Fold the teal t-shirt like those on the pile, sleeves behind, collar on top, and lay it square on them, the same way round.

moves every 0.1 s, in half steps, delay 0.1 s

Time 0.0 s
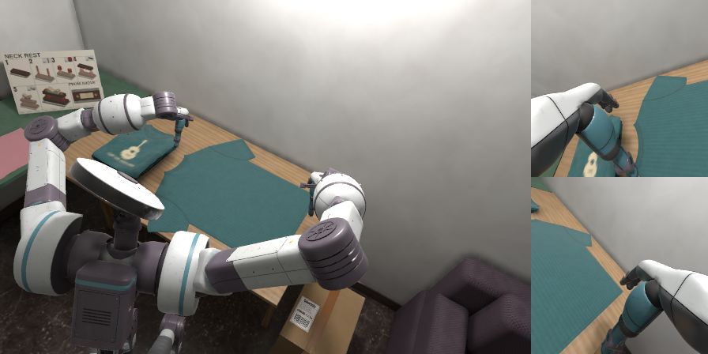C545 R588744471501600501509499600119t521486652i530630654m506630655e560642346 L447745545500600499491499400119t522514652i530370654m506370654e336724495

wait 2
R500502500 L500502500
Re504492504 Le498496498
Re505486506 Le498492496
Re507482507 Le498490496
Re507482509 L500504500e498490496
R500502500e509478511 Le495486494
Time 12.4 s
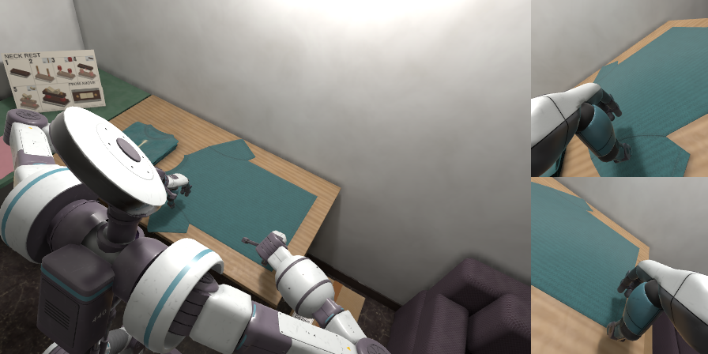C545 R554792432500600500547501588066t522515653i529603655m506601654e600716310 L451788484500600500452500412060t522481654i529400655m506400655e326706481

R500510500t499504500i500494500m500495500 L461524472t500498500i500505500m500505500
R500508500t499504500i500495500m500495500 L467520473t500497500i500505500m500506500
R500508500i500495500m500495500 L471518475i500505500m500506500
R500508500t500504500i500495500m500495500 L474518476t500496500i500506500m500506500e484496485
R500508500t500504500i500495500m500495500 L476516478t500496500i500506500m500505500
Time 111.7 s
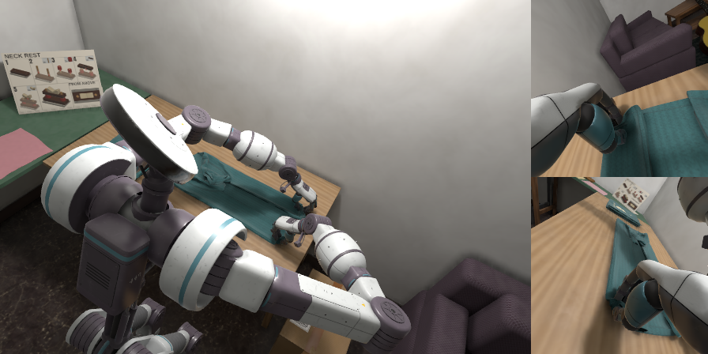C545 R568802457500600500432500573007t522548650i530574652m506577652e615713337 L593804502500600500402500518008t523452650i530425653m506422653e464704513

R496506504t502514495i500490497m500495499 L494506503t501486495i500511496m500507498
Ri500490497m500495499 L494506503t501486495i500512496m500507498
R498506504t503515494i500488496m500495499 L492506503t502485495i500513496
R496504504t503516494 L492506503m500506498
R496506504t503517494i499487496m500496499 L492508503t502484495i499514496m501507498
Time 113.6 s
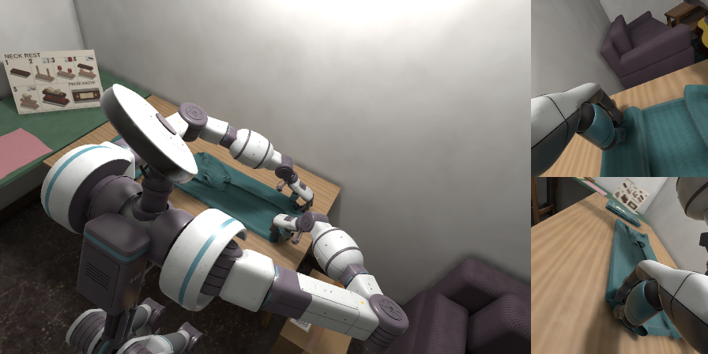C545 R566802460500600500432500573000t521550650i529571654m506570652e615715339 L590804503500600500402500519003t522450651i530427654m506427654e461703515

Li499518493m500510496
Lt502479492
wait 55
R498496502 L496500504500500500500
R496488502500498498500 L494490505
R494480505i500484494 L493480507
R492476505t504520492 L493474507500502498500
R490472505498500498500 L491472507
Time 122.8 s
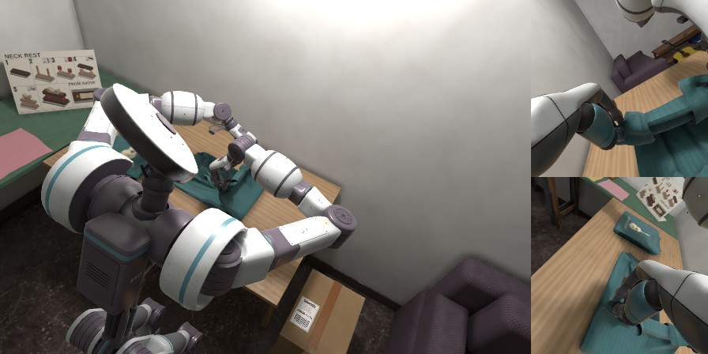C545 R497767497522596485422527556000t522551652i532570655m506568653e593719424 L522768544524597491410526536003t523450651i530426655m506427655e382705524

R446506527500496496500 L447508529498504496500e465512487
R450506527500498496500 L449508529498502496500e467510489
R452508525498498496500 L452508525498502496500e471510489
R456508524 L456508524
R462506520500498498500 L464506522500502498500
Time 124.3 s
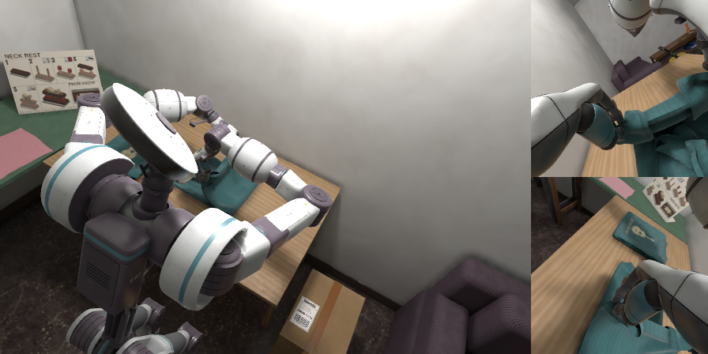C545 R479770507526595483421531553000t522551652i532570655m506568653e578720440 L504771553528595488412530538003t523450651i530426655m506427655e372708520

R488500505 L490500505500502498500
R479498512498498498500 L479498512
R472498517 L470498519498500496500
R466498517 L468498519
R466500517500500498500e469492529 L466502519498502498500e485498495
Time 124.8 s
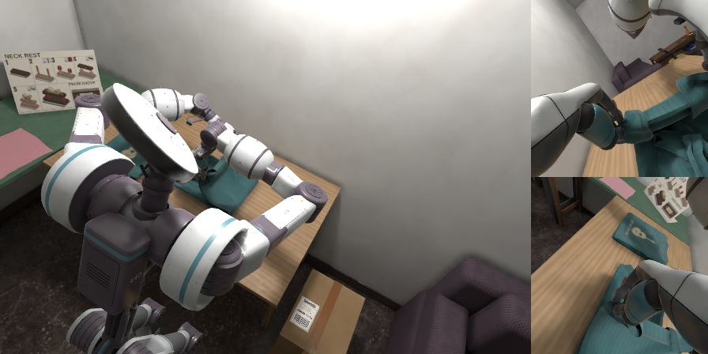C545 R473770510527595482421532552000t522551652i532570655m506568653e573719445 L499771556530595487413532538003t523450651i530426655m506427655e369709519

R466500517500498496500e467490531 L466500519500502498500e486496497
R466504519e465494530 L466502521500502496500e485500495
R464508520498500498500 L466506519498502496500
R464508522498500498500 L464508520
R466510519498500496500 L464512522498500498500
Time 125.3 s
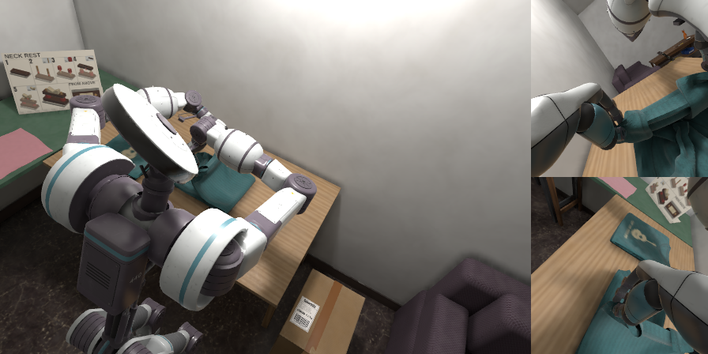C545 R464771515529594480422535551000t522551652i532570655m506568653e564718452 L490772562532594485415535539003t523450651i530426655m506427655e365710517

R466514517 L466514519498502498500
R468516519500498498500 L470516519500502496500
R470518517500498496500 L472518517
R471520515 L472522517500502498500
R473522515498500498500 L473522515498502498500e502506498
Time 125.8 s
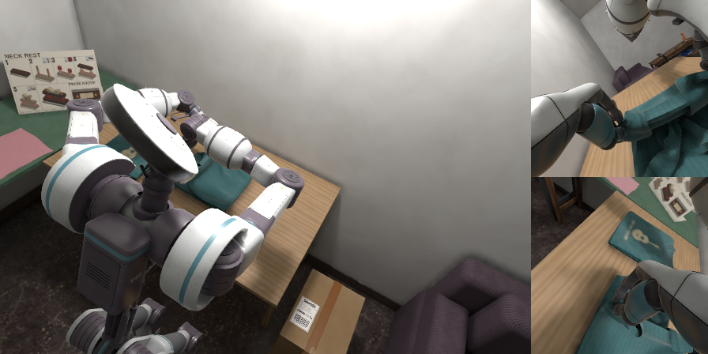C545 R456775520533592479422539550000t522551652i532570655m506568653e553719458 L481776567534593484416538540003t523450651i530426655m506427655e363713516

R477524514498500498500 L477524514498502498500e504506500
R479522512500500496500 L481524512e504508500
R481526510500500496500 L483528510500502498500e504512498
R483524510 L485524510
R485526508498500498500 L485524510
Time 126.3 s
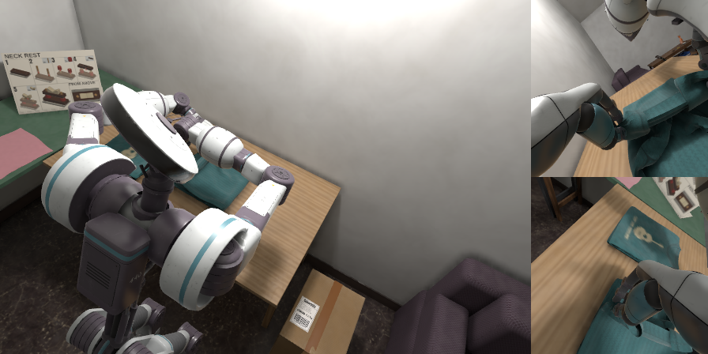C545 R451781523535591478423541549000t522551652i532570655m506568653e546721461 L476783570536592482418540541003t523450651i530426655m506427655e364715515

R489524507 L487524507500500500500
R488522505 L491522507500500498500
R492520505500500498500 L492522505
R494520503 L494520503498502500500
R496516502 L494518503
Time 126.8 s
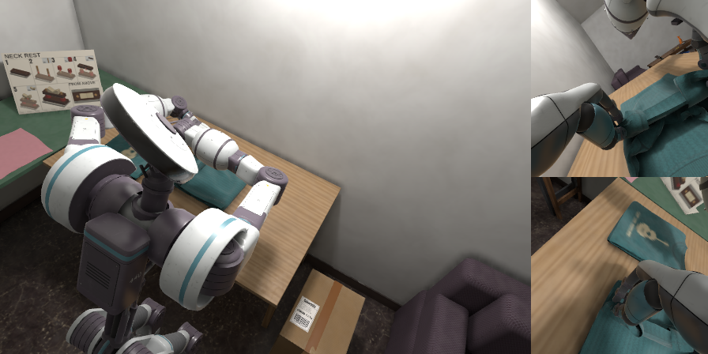C545 R448788525536590476424543549000t522551652i532570655m506568653e541724462 L474789571536591481418541541003t523450651i530426655m506427655e366718515

R496516502 L498514502
L498508502
hold
hold
L500500498500500498500
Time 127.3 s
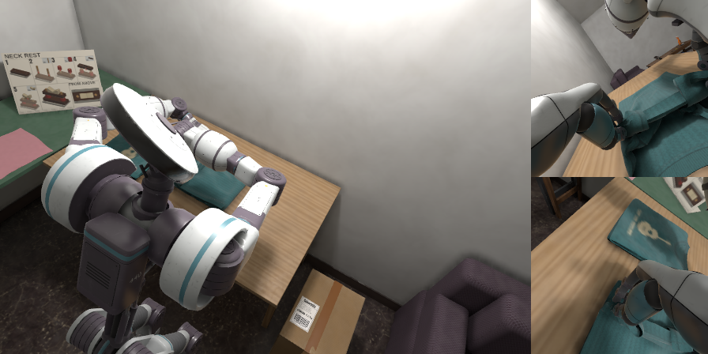C545 R448789525536590477424543549000t522551652i532570655m506568653e540725462 L473791571536591481418541541003t523450651i530426655m506427655e367720515

hold
hold
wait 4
R500506500500500498500 L500504500
R498510502e494494505 L498508500
R498514502498500498500 L498510500
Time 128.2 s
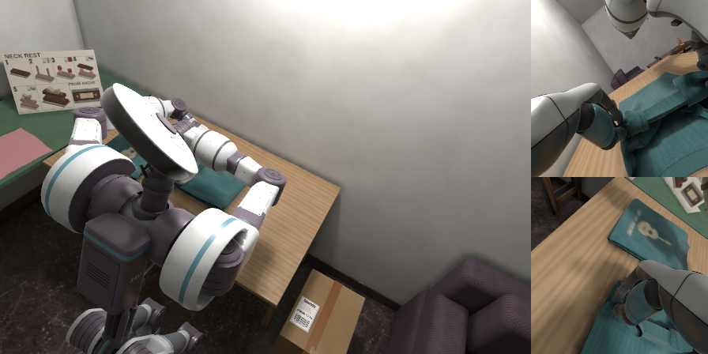C545 R448790525537590476424544549000t522551652i532570655m506568653e540724462 L473791571537591481419541541003t523450651i530426655m506427655e367720515

R498512502 L498512502500500498500
R500516500500500498500 L498514500
R500516502500500498500 L496514500
R500514502 L498510500
R498510502t503523490 L498508500t501481493i499518494
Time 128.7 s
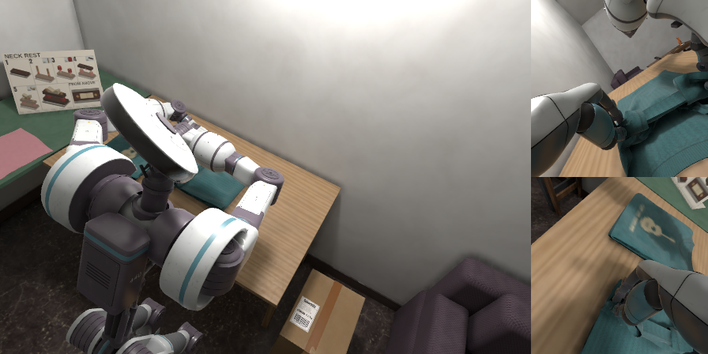C545 R448794526538589475425545548000t522551652i532570655m506568653e538725462 L472795571537591481419542541003t523450651i530426655m506427655e367722514

R496504502t502516494i498486495m500496499 L498502502t500486495i499514495m500508497
R494498503t500504499i498495498m500501500 L496496502502500500500t500488496i499513495m500507497e496490502
R494496503t500492501i498503500m500506501 L494494503502500502500t500492497i500510496m501505497
R494494503502500502500t500494501i499501500m500504501 L492494503t499500500i500504498m501502498
R494494503t500491501i499504500m500506501 L492496503500500502500t498509502i501497500m500496500
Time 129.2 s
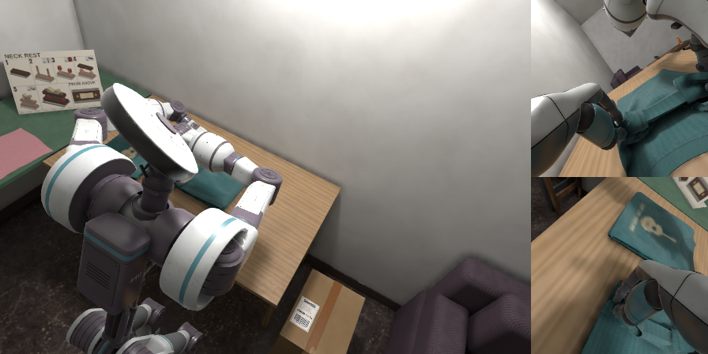C545 R446794526538589476425545548005t521546652i530572655m506571654e537725463 L472794572537591482419541541004t523452652i529427655m506427655e367721515

R494496505502500504500t500496501i500502500m500502501 L492496505500500502500t498506501i500499500m500498500
R492496505t500495500i500505500m500504500 L494496505502500502500t499508500i500495500m500495500
R494496503t500499500i500501500m500501500 L494496503502500502500t500503500i500499500m500499500
R492494503500500502500t500496500i500504500m500504500 L494494503500500502500t500504500i500496500m500497500
R494494503t500499500i500501500m500502500 L492494505500500502500t500502500i500498500
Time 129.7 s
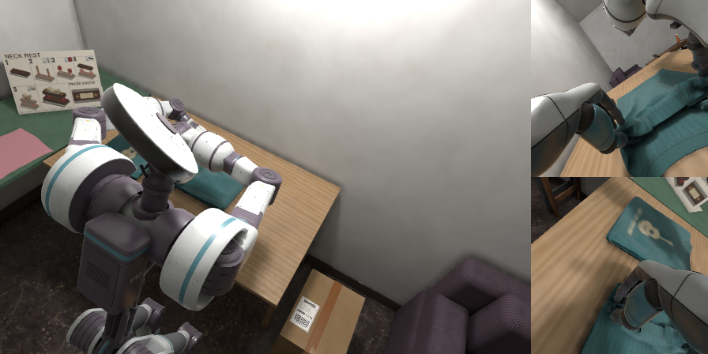C545 R445793527536590477424543549016t521539653i530576655m506576655e537725463 L470793573535592483418539542018t521461653i530423654m506423655e366719515

R494496503502500502500t500496500i500504500m500504500 L494494505500500502500t500505500i500495500m500495500
R494496505502500502500t500499500i500501500m500501500 L494494505502500504500t500501500i500498500m500498500
R490496505502500504500t500496500i500504500m500504500 L492496503t500504500i500496500m500496500
R488494505t501499500i500501500m500501500 L488496505502500504500t500501500i500498500m500499500
R486492505502502504500t501496500i500504500m500504500 L484494506502500504500t500505500i500495500m500496500
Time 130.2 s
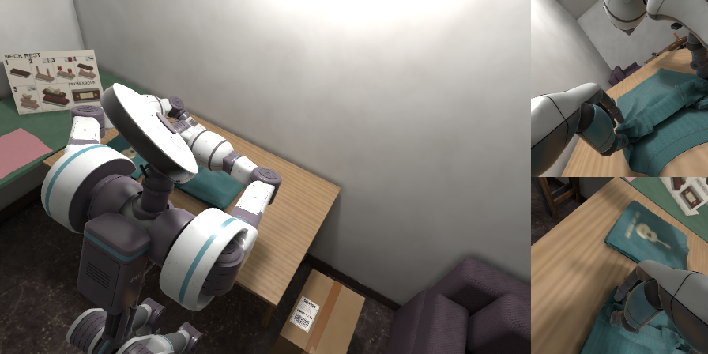C545 R443792528534592478423540549025t521535653i530581655m506581655e536726463 L468792574533593484417537542028t521466653i530418654m506418654e365718515

R487488507503504506500t500499500i500501500m500501500 L485490508503500506500t500502500i500499500m500499500
R487486507505504508500t500496500i500504500m500504500 L483486508503500508500t500505500i500496500m500496500
R487482507505504508500t500499500i500501500m500501500 L485482508503500510500t500501500i500499500m500498500
R486478505507504509500t500496500i500504500m500504500 L485478508505500510500t500504500i500496500m500495500
R488474505507504509500t500499500i500501500m500501500 L486476505505500510500t501501500i500499500m500498500
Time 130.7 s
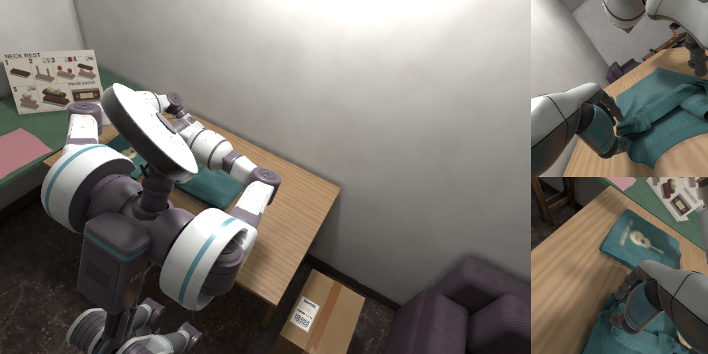C545 R439788530528594480423534553032t521532653i530584655m506584655e536726463 L463789576527595487415530543036t521470653i530414654m506414655e362714515

R490472503507506509500t500496500i500504500m500504500 L488472503505500512500t501505500i500496500m500496500e488468503
R492468503507506509500t500498500i500501500m500501500e520490498 L492468503505500512500t500502500i500498500m500499500e488466505
R496466500507506511500t500495500i500504500m500504500e528474501 L494466503505500512500t500505500i500496500m500496500
R498468500507504511500t500499500i500501500m500501500e530464503 L496470500505500512500t500501500i500499500m500499500
R498470500507504509500t500496500i500504500m500504500e526472499 L496470500505500510500t500504500i500496500m500496500
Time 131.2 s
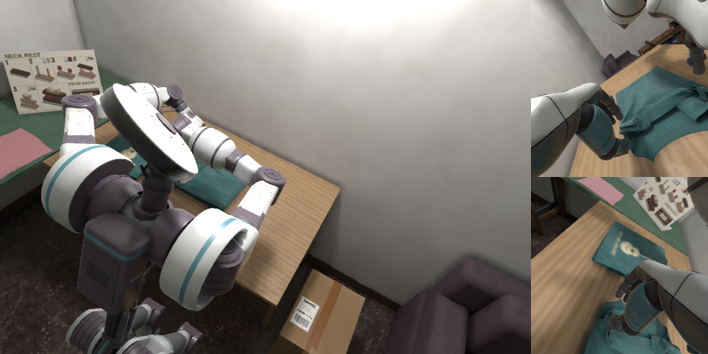C545 R436780531519597486423523559041t521527653i530589655m506589655e542721462 L460781577517598492412519544046t521475653i530409654m506409655e359706516

R498476498505504508500t500494500i500506500m500506500 L496476500503500508500t500505500i500495500m500495500
R500486500t500493500i500507500m500507500 L498484500
R500494500i500504500m500504500 L500494500500500502500
hold
hold
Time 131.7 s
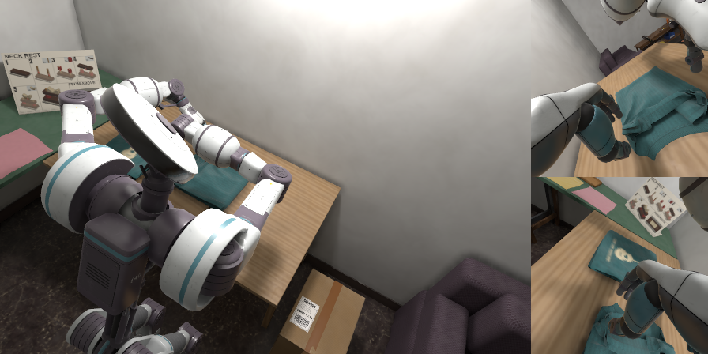C545 R436776531514598489423518561055t521520653i530596655m506596655e545720462 L459777577512599494411514544056t521480653i530404654m506404655e359704516

R521500488502500502500t500502500i500498500m500498500 L523498488502500502500t500497500i500502500m500502500
R544498476505498506500t501504500m500499500 L548498475502500504500i500501500m500501500
R563498466505498508500t501508499i500496499m500498499 L565496467502498504500t501492500i500504500m500502500
R567498463505498508500t500501500i500499500m500499500 L569496465503498506500t500500501i499500500m500501500e521492510
R569498463505496508500m500499500 L571498463503498506500t500496500i500503500m500503500e525490514
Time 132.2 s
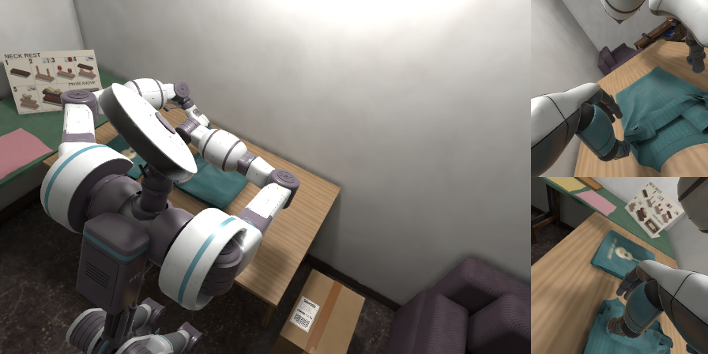C545 R445775526511599492422513561047t522526653i530593654m506594654e558723454 L469776572510599495411511544048t522475653i530407655m506405655e362703518

R569498463505496508500e579506446 L571498463502498504500t500502500i501500500m500501500e529494513
R572502461503498508500e578506440 L572502461502498504500i501500500e533498513
R574500460505498508500 L576498460502500504500i500499500e538494514
R574504458503496508500 L574504460503500506500
R572506459503496506500 L574504460503498506500t500501500
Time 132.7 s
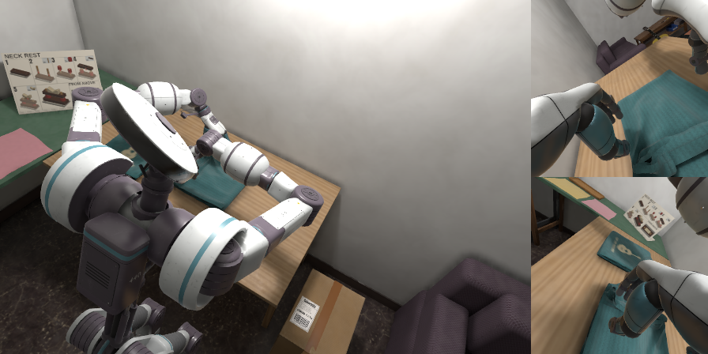C545 R463775516504600498420504559050t521523653i530594655m506594654e579725437 L488777562505600498410505543049t522477653i530407655m506407655e372702522

R569506463503498506500 L573504463502498504500
R565508463503498506500 L567508463502498504500e546496514
R561510466503498506500 L563510466502498504500
R559510468503498506500 L559510470502498504500
R553514471e541496444 L553514471502500504500
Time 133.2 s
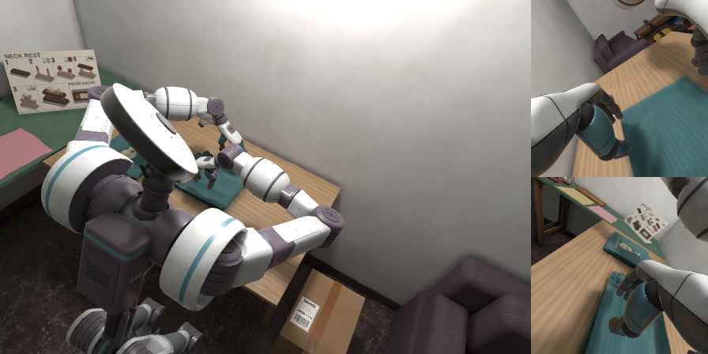C545 R481777506499600502418498557050t521523653i530594655m506594654e593727418 L506778552500600500409500541050t521477653i530407655m506407655e384702525

R550516473500498504500 L550514475502500504500
R542516478 L544514478
R538520480500498502500 L538518480500498502500e535502505
R532518483502498502500 L532520483502498502500e531500505
R529520485 L529518485e526502503
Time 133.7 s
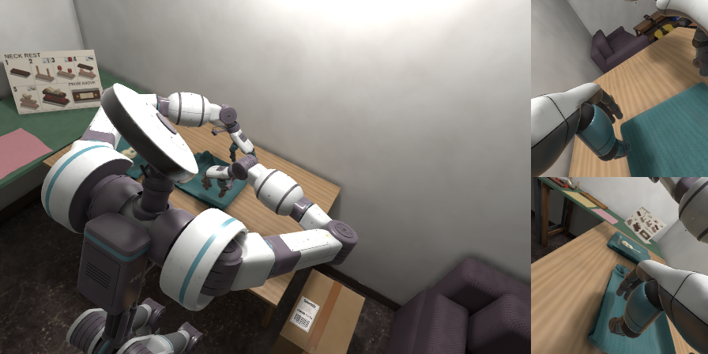C545 R493781499496600503417494556050t521523653i530594655m506594654e600727406 L518783546497600501409496541050t521477653i530407655m506407655e394702526

R523524486500500502500 L523522486
R519520490 L519520490500500500500
R515522492 L513524493500500502500
R510522495 L512522495
R506522495 L508520497
